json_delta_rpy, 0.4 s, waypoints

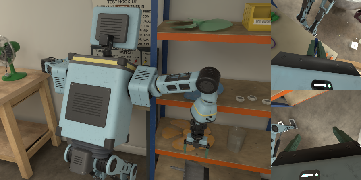R 104 -545 713, 0 -1 -100, 0 -100 1, 110. L 343 294 909, -57 -34 -75, -52 85 1, 11. Base. Camera -915 -597 1611, 83 34 -44, 37 -93 -3

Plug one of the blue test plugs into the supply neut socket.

{"right": {"position": {"x": 0.1, "y": -0.4, "z": 0.8}, "rotation": {"roll": -0.2, "pitch": -0.2, "yaw": -0.4}}, "left": {"position": {"x": 45.0, "y": 9.0, "z": 8.2}, "rotation": {"roll": 0.1, "pitch": 0.2, "yaw": 40.3}, "grip": 0.00}, "base": {"forward": 0.3, "left": -0.3, "turn_left": 0.0}}
